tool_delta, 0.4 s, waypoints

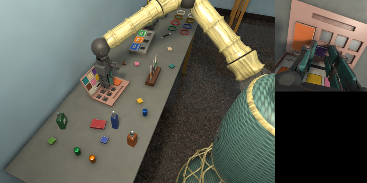R -171 753 752, 0 100 1, -45 1 -89, 31. Camera 795, 0 74 67, 100 0 0

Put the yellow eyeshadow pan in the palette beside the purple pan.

R568502470500500525512
